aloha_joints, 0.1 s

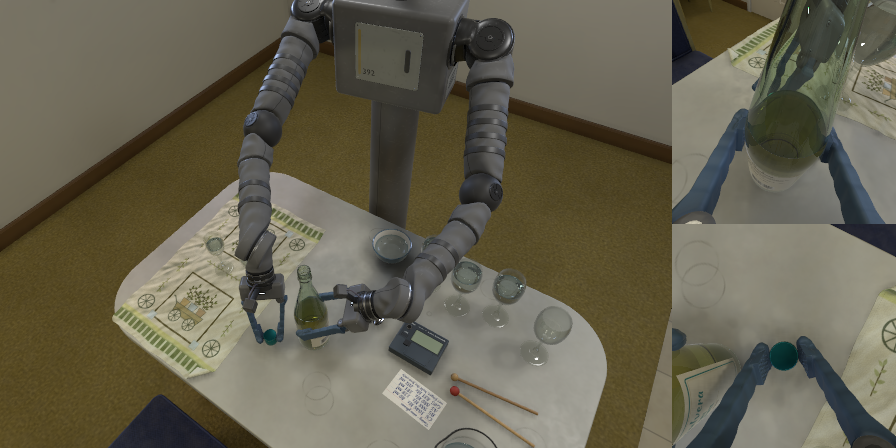R joints 66 3 -68 36 -140 70 -16, 763 -44 49, 35 18 -92, 47 -88 0, 31. L joints 52 17 -44 49 -103 73 -95, 706 39 101, 20 -82 -53, -97 -23 0, 78. Camera 1149 351 1061, -58 -29 -76, -41 91 -4
[0.911, 0.295, -0.771, 0.851, -1.791, 1.273, -1.657, 0.63, 1.159, 0.054, -1.195, 0.629, -2.448, 1.215, -0.282, 0.25]

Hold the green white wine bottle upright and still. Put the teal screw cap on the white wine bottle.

[0.910, 0.296, -0.770, 0.854, -1.791, 1.272, -1.656, 0.48, 1.230, 0.123, -1.217, 0.762, -2.408, 1.334, -0.361, 0.17]
